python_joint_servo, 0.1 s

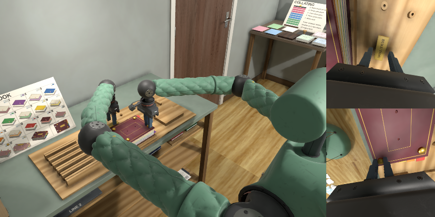R joints 81 33 -79 99 83 -97 -26, 798 -79 901, 0 0 -100, 100 0 0, 16. L joints 93 10 -105 53 101 -80 -48, 1014 4 853, 0 0 -100, 100 0 0, 44. Torso joints 579. Base. Camera -32 616 1733, 60 -57 -56, -70 -72 -1
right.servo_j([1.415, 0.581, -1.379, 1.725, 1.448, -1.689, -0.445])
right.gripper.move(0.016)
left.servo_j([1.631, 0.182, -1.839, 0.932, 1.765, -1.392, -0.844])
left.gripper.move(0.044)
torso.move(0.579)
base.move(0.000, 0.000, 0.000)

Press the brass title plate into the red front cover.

right.servo_j([1.416, 0.580, -1.379, 1.726, 1.448, -1.689, -0.442])
right.gripper.move(0.000)
